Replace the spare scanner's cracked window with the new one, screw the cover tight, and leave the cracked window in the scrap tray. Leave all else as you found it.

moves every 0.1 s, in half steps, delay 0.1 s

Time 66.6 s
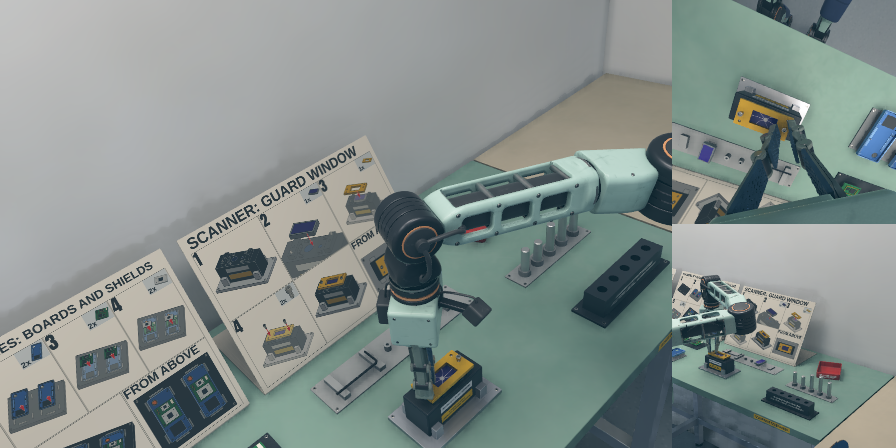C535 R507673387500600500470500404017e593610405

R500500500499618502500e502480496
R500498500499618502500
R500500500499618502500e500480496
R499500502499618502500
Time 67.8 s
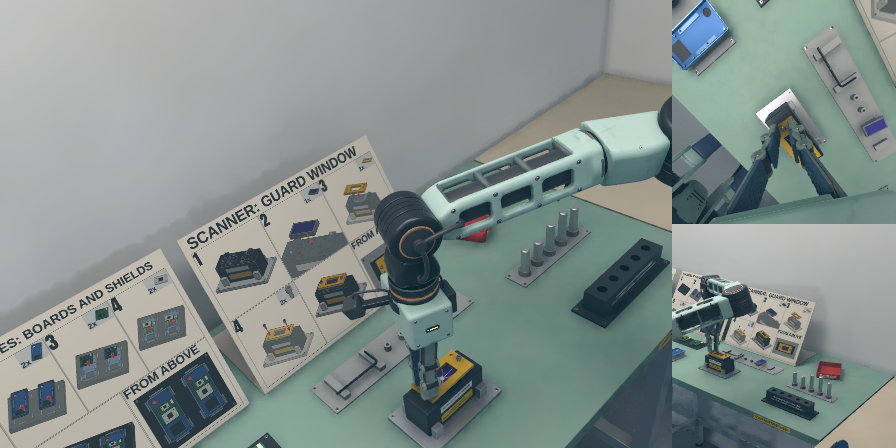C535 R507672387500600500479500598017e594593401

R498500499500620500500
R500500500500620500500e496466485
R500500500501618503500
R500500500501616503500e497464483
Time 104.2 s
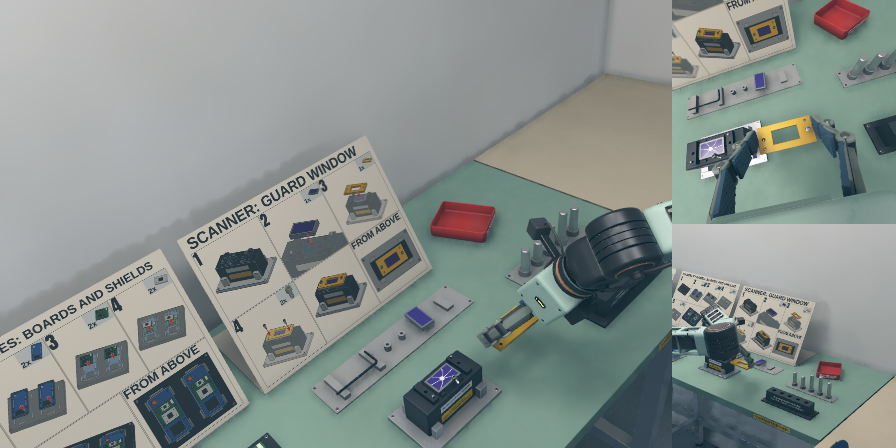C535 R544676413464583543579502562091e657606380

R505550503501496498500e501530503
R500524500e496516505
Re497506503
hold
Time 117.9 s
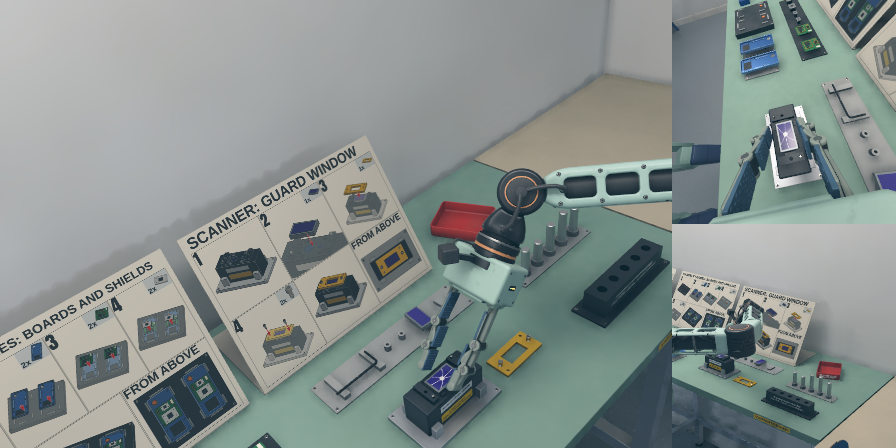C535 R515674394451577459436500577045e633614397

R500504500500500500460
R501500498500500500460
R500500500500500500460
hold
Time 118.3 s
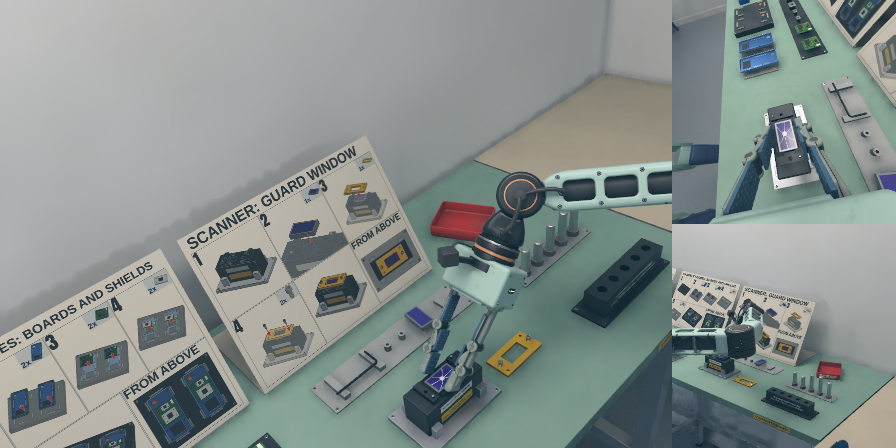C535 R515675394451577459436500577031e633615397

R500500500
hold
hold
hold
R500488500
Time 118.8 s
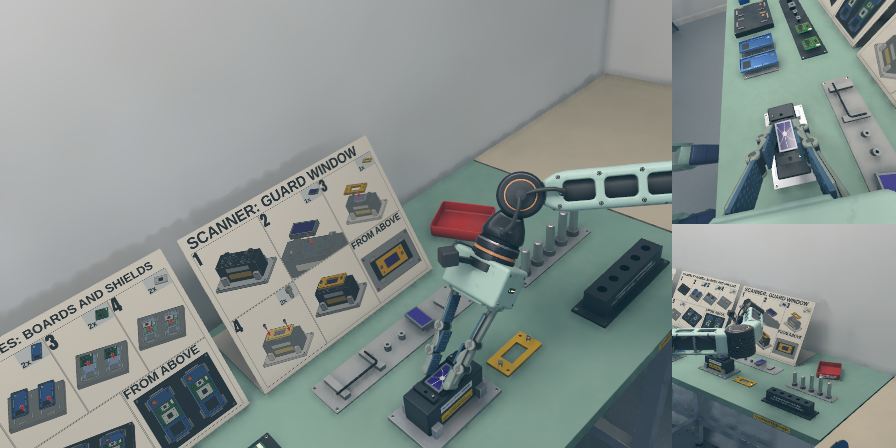C535 R515675394451577459436500577029e633615397

R501476503501502498500
R506464520501512494500
R511458543501524489500
R516458574503536484500
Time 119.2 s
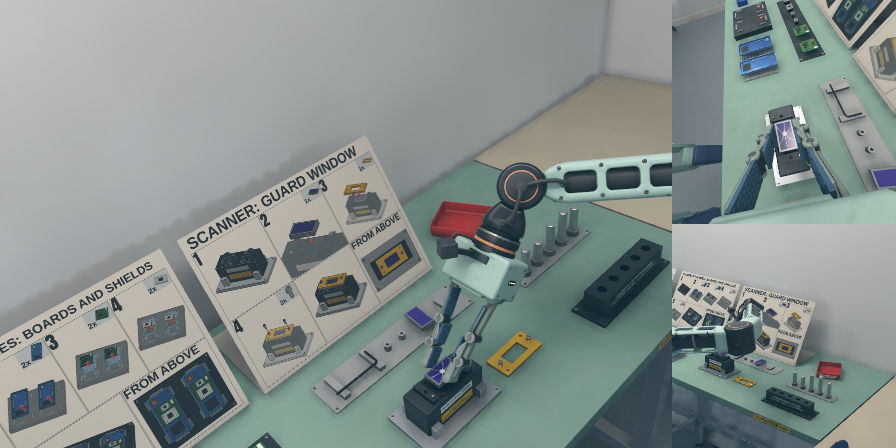C535 R515670395451578461439501579029e633611396

R521466598504544482500
R524474610504550482500
R527480614505552485500
R526484616507552485500
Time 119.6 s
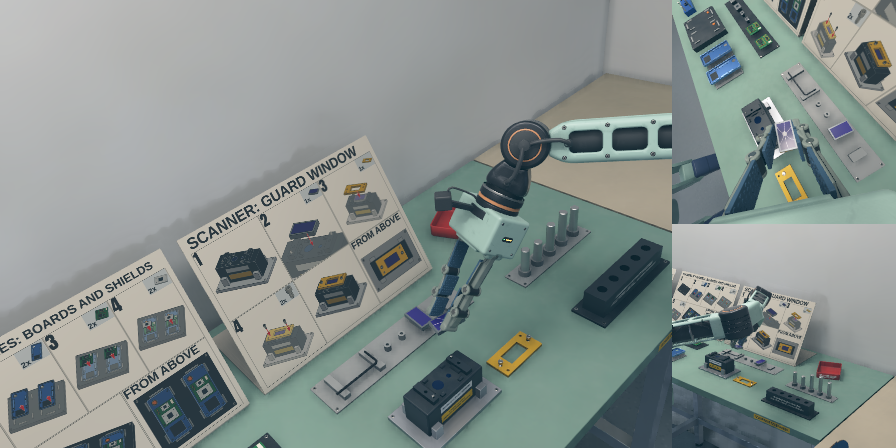C535 R520663415452585478467506594029e633598393

R527488618506552487500
R526492616506552492500
R526494616510552493500
R525498617509554495500
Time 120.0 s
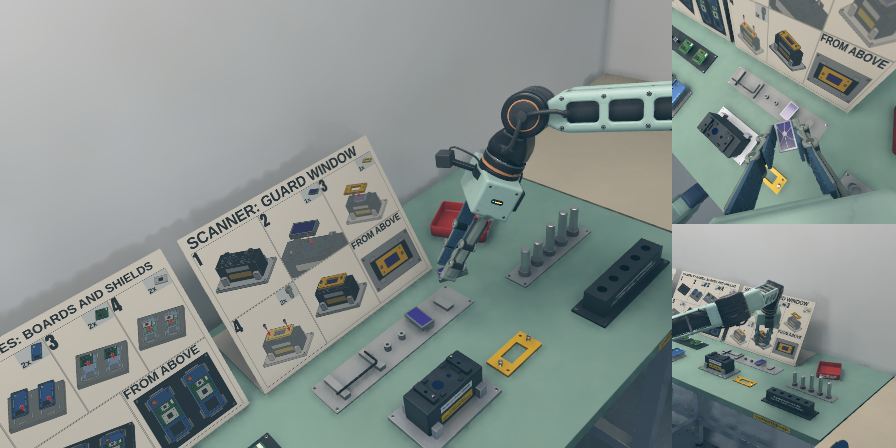C535 R525660440455589498505504600029e629589391

R525504617510554498500
R526508616511552501500
R528510616512554503500
R526516616511554505500
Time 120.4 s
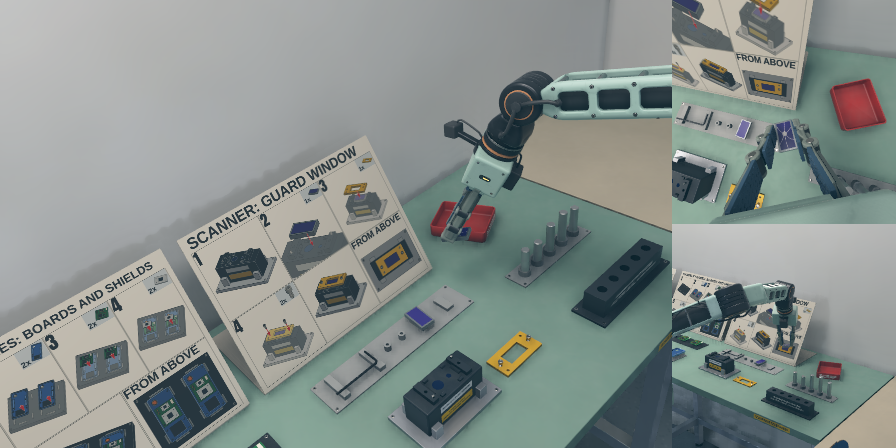C535 R531661465461590520543498590029e623585392

R525524613512552508500
R525534613513552510500
R524544606515552511500
R519562593516550514500
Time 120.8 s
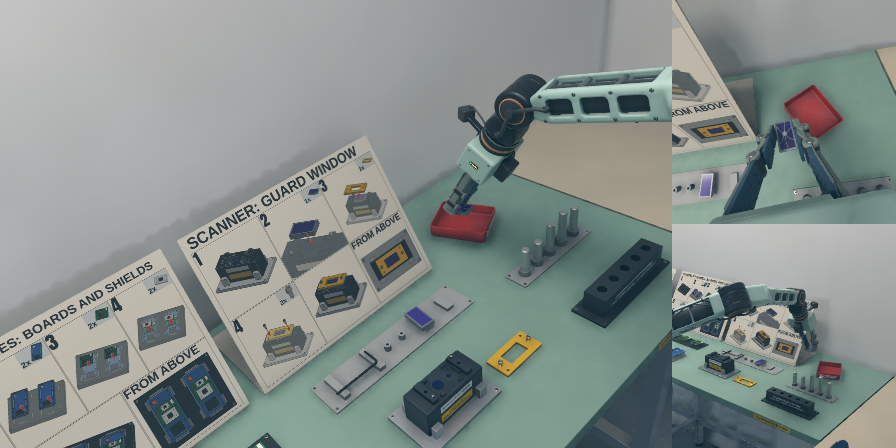C535 R537665490468586541575496566029e615587395

R514572575516544514500
R509566546512534512500
R503548517509522509500
R500526500
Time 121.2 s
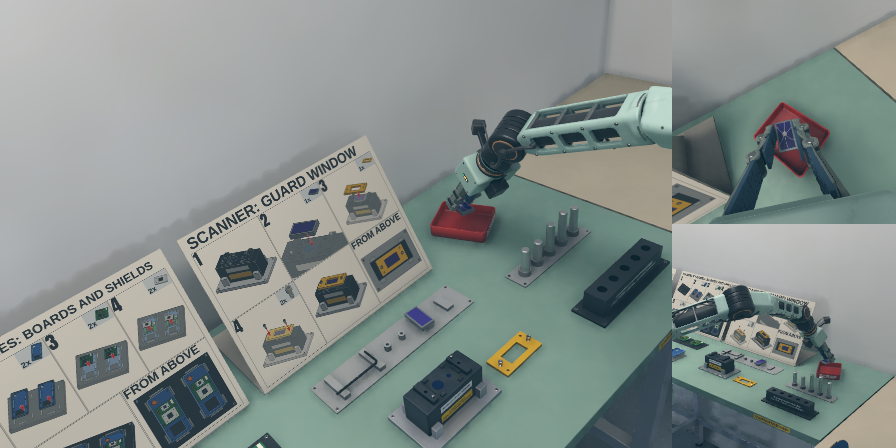C535 R541679507477578558592499538029e605592399

R499510497500502500500
hold
hold
hold
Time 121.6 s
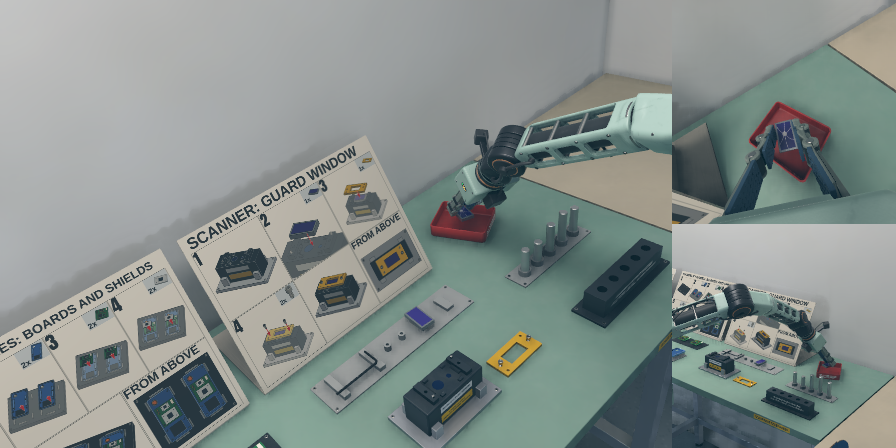C535 R541682507478577560594500534029e603592399

hold
R498502499
hold
R500502500
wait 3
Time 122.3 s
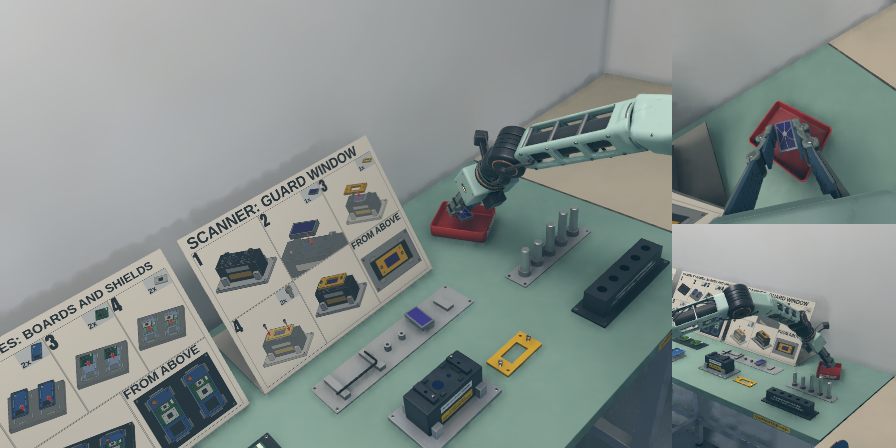C535 R541682507478577560594500534029e603592399

R500502500
R500506500
R502510501
R501512503
R501512503
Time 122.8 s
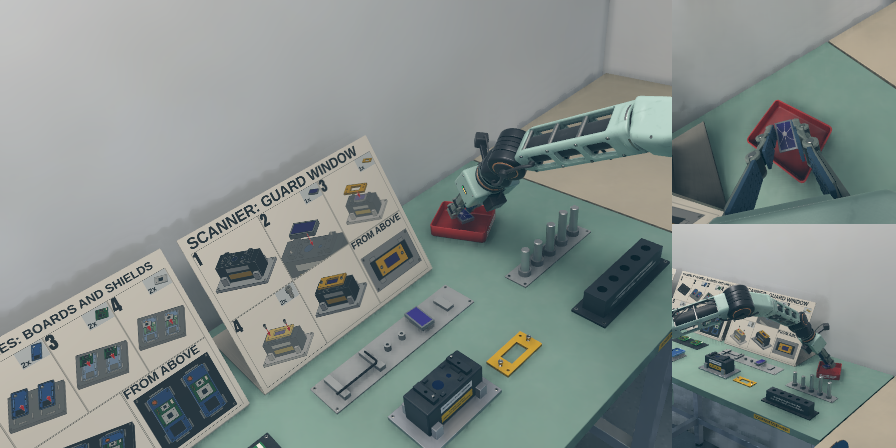C535 R541684507478577560594500534029e603593400

R502512501
R502510501
R502510501
R501510503
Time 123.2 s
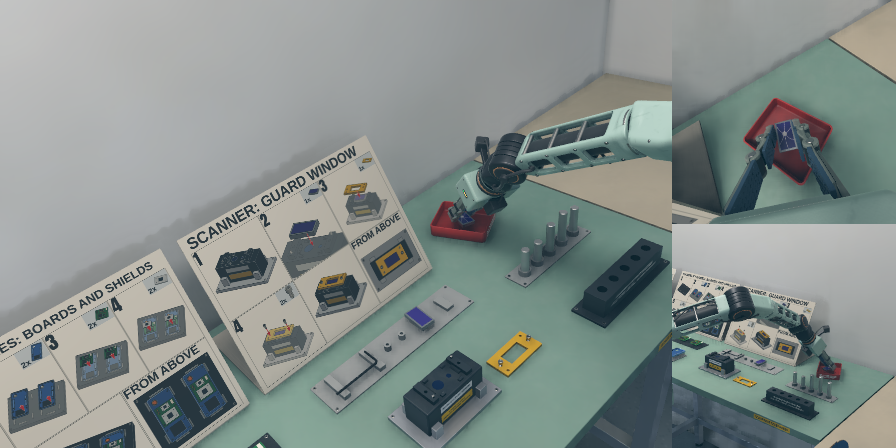C535 R542686508478577560594500534029e603594400

R499510502
R500510500500502500500
R500510500
R500510500
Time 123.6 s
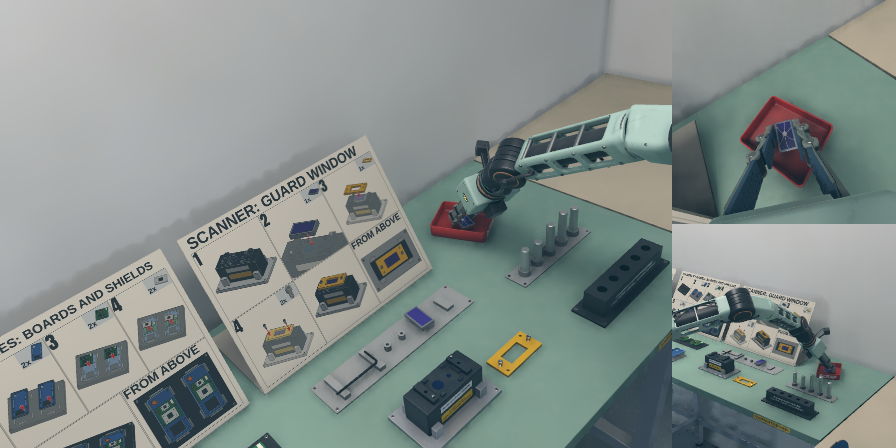C535 R542688508478577560594500534029e602596401

R500510500
R500508500
R500500500
hold
hold
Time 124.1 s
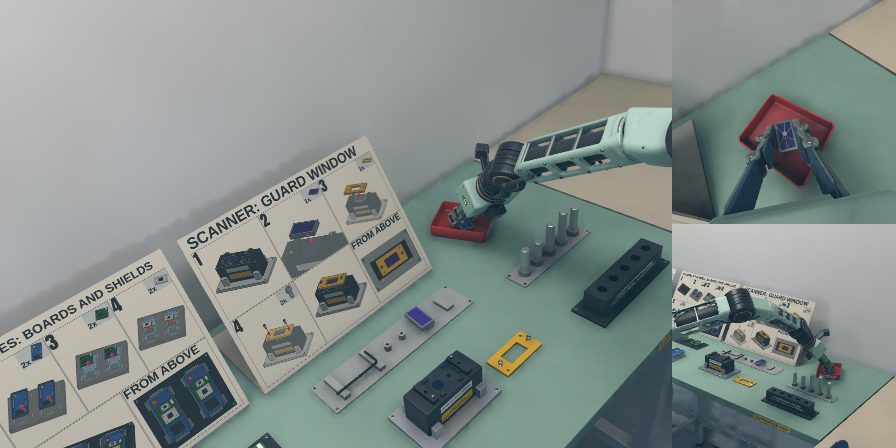C535 R542690508479577560594500534029e601596401

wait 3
R500500500500500500515
R500500500500500500508
hold
hold
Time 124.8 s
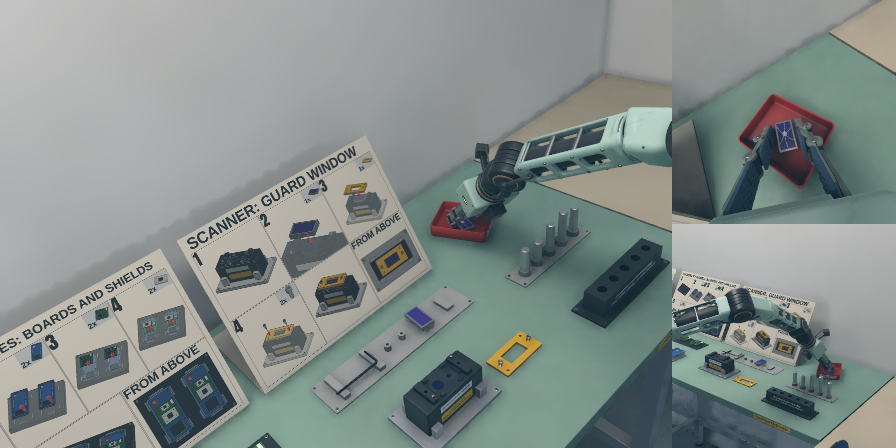C535 R542690508479577560594500534037e602596401

hold
R500482500
R501458498500500500507
R507442485500498500500
R510438469498494499500
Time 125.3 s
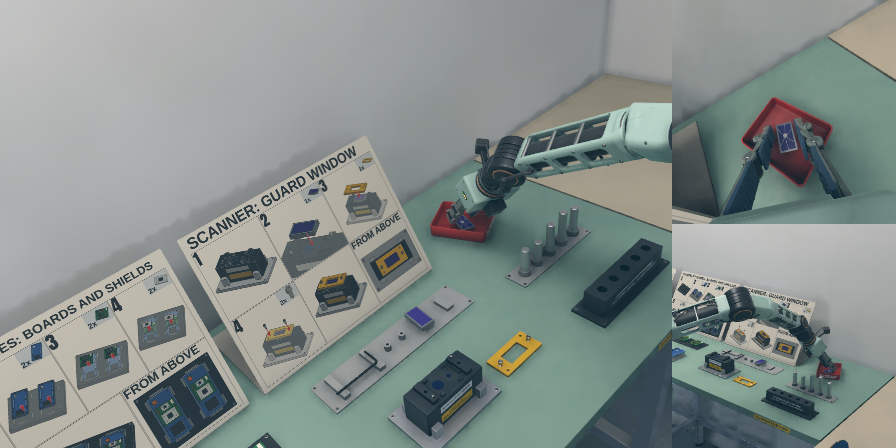C535 R542685508479577560594500533040e602594400

R508436444497492497500
R496434419496492498500
R477440401495490497500
R462454392495490497500
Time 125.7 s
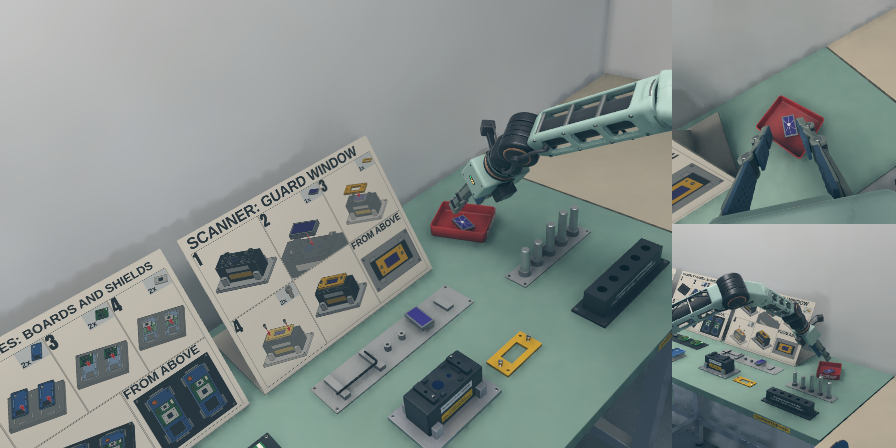C535 R543671496477578559593499538044e608579393

R450472389493490497500
R441484389493490497500
R435496393495490497500
R433506394495490497500
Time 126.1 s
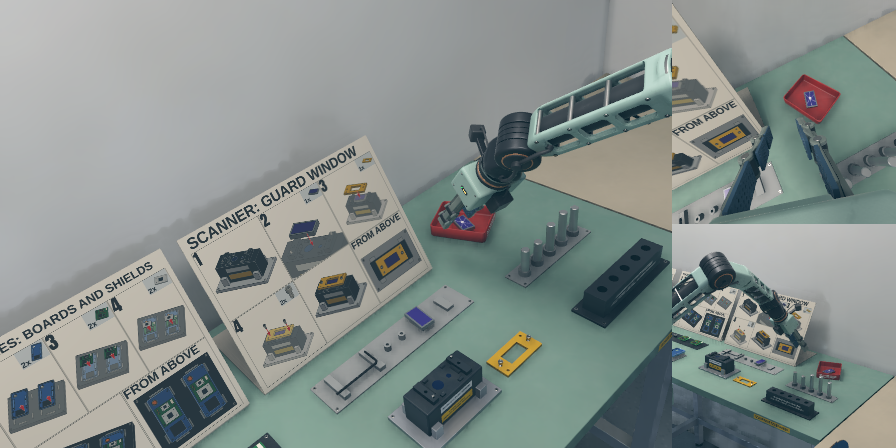C535 R533664473474580554590499545044e606564382

R430518395495490497500
R431530402495490497500e461488489
R437548413494490499500
R441566422494490499500
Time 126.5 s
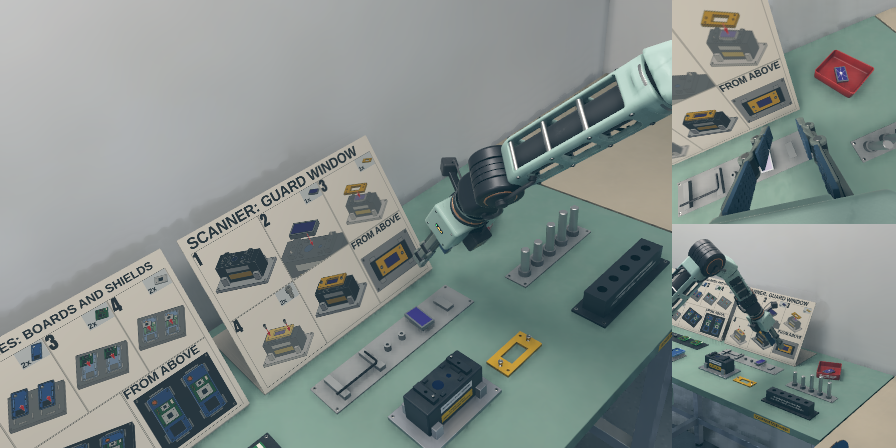C535 R518667451472582550586499551044e597558376

R459564446495492497500
R479552470496494498500
R495530491
hold
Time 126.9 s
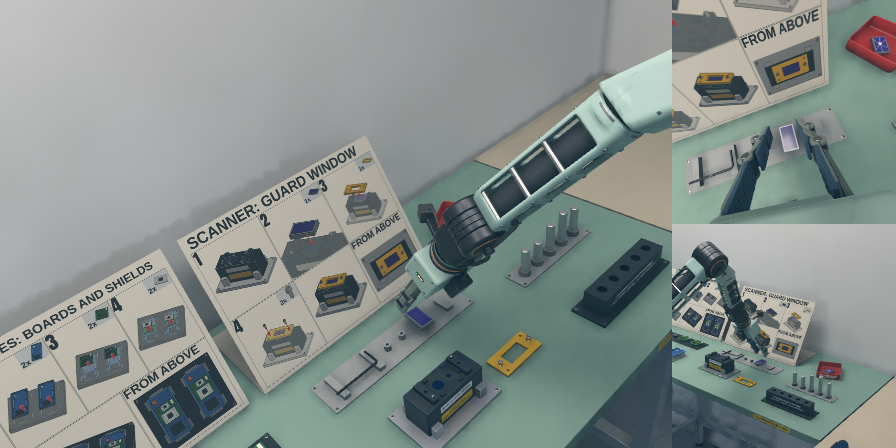C535 R509680439470584546583499556044e589561379

hold
hold
hold
hold
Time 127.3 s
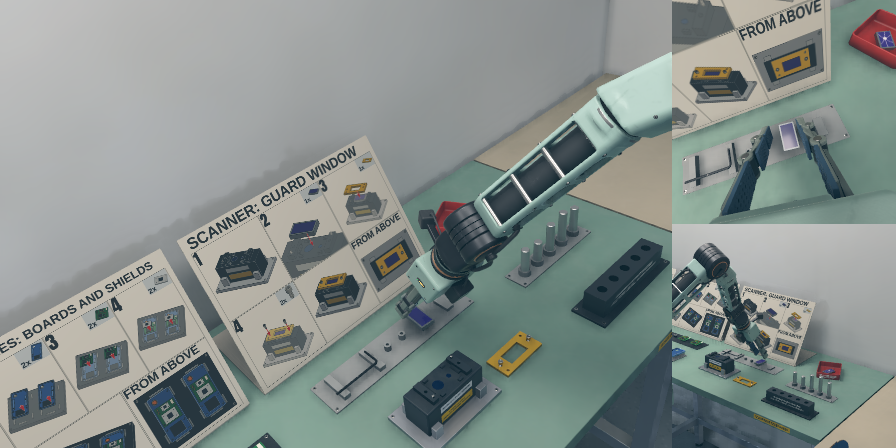C535 R509681439470584545583500556044e589562380

hold
R501498503
hold
hold
hold
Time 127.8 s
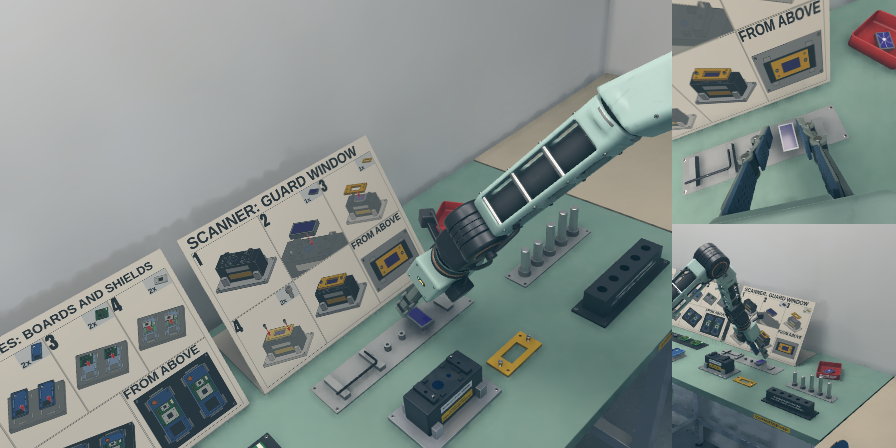C535 R509681439470584545583500556044e589562380

R500510500
R501522503
R501526503
R502522501
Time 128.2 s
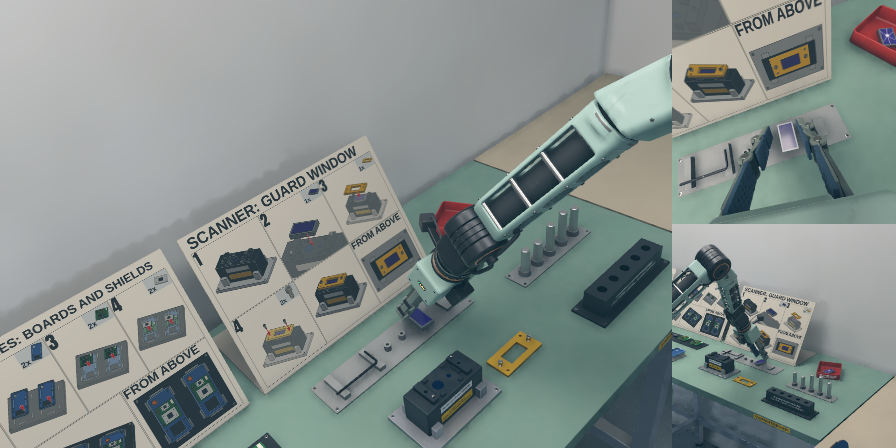C535 R509684439470584545583500556044e588563381

R500516500
R500512500
R500506500
R500502500499500502460
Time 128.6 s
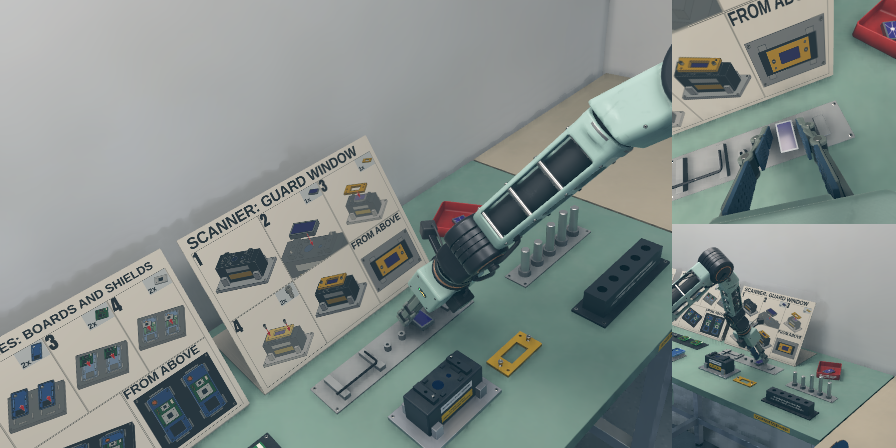C535 R509687439470584545583500556044e588566383

R500502500499498502460
R502500501500500500460
R500500500500500500465
hold
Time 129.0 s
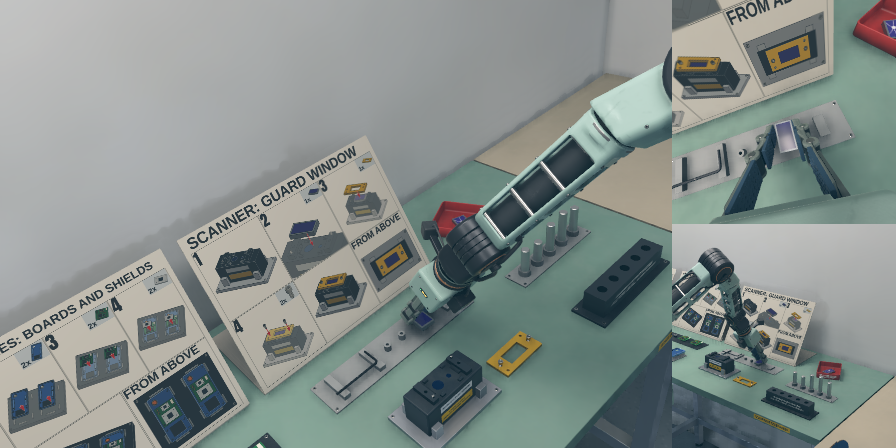C535 R510687439469584545583500556030e588566384

hold
hold
hold
R500488500
R501476498499498497500
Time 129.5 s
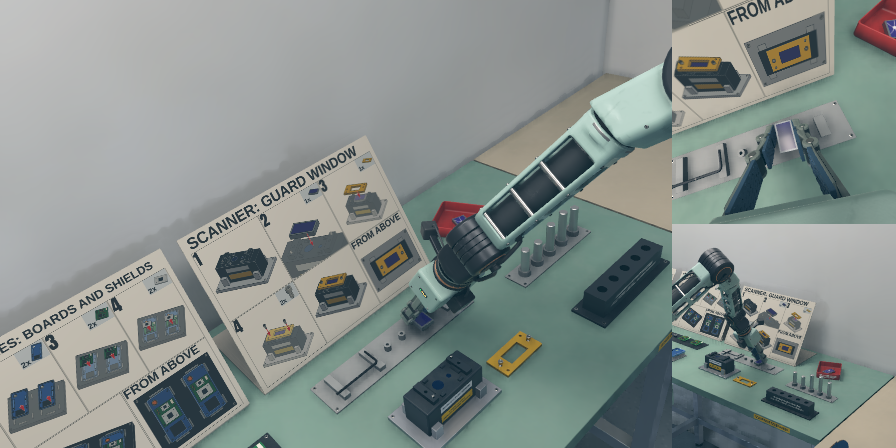C535 R509687439469584545582501557029e588566384

R502466490497482492500e517478483
R503460484494466489500e546492497
R505458471492454488500e585518517
R504458449491440487500e616550536
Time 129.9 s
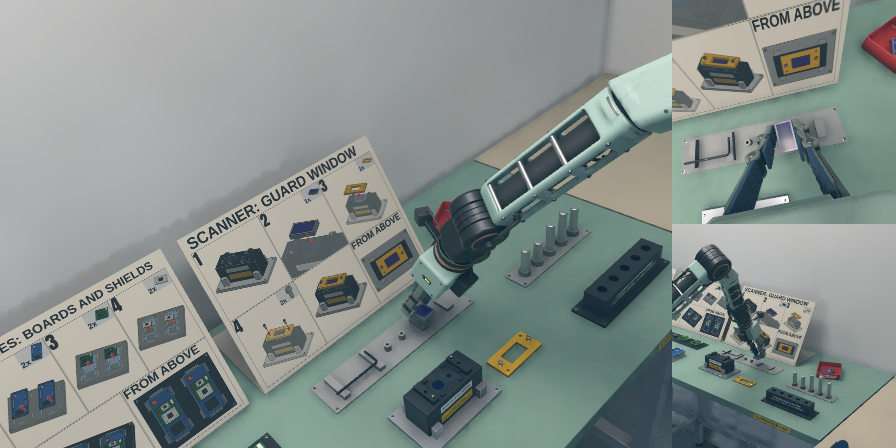C535 R510679437467587537572497569029e592563381

R505456436491432487500e621576543
R509454425491422491500e608584539
R510458412489412495500
R510466403490406502500
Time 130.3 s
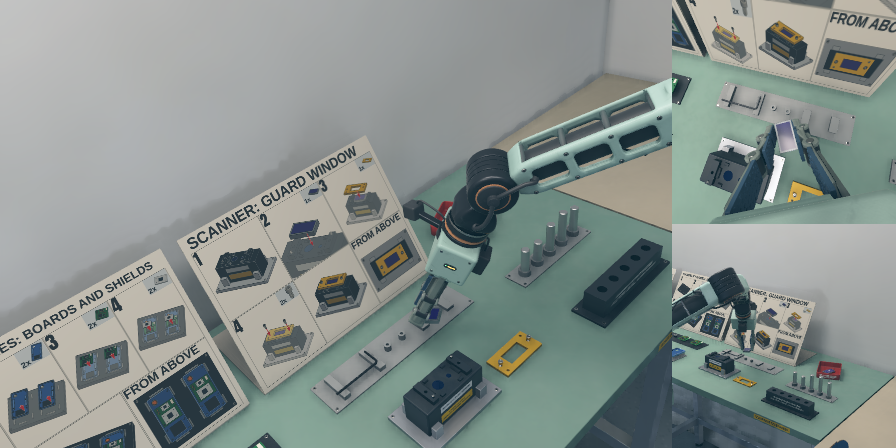C535 R511670422461591512526498597029e616575388

R509476400490406507500
R511490401491410514500
R510506403492414518500
R508520431492432518500
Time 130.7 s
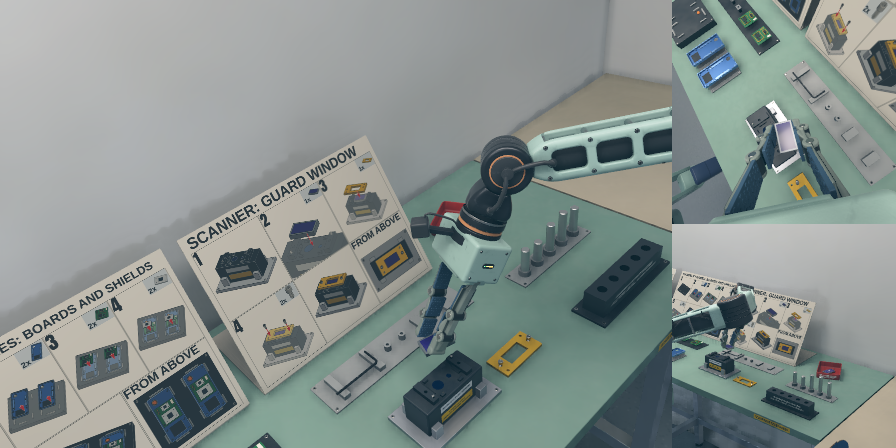C535 R513665400457588479460502592029e627592394

R503528464494456513500
R500522487497478507500
hold
R502502501
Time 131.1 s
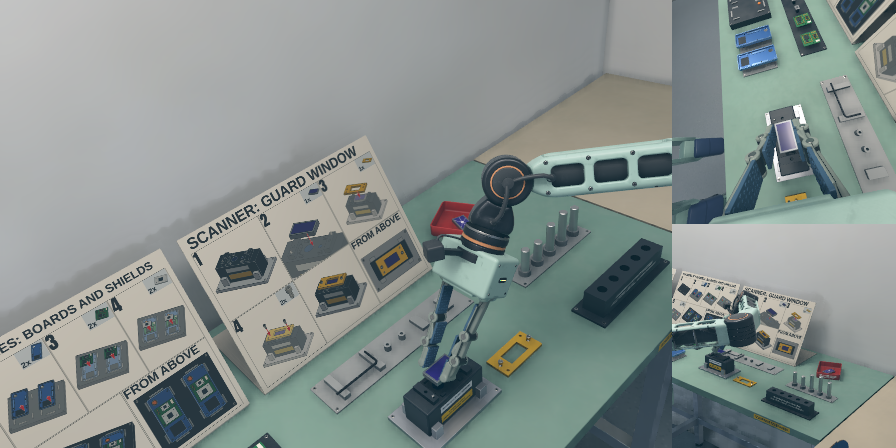C535 R514670393458583464436500577029e629607398

R502502501501500498500
hold
hold
hold
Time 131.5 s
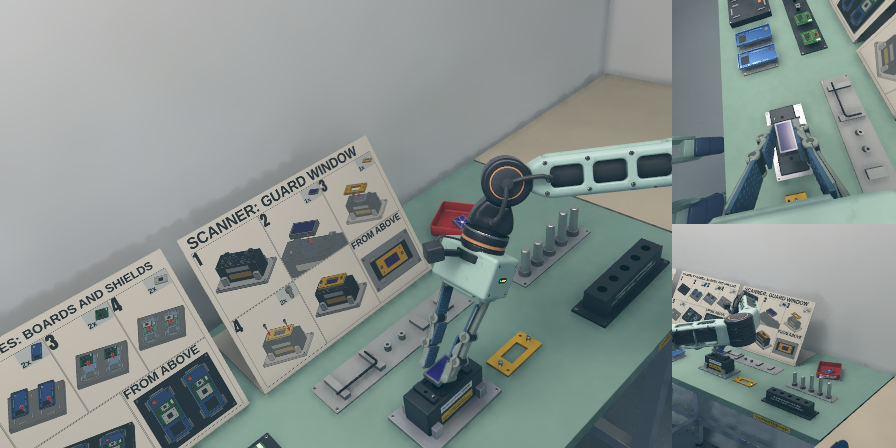C535 R514670393459584464436501577029e628607398

R500504500
R498508499503500499500
R499512497
R501512498
R500510500500502500500
